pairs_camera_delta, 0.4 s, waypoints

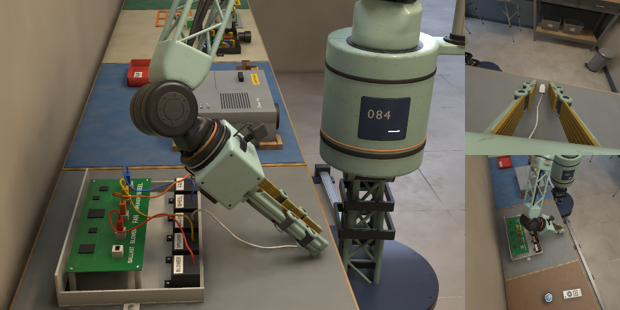R 131 136 1146, 70 61 38, 12 43 -90, 34. Base. Camera 648, 1 -90 -43

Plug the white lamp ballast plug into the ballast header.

position x=+0 y=+0 z=+0 rotation rx=-0.2 ry=-0.1 rz=+0.8 grip=-34 | base forward=+1 left=+0 turn_left=+0.0
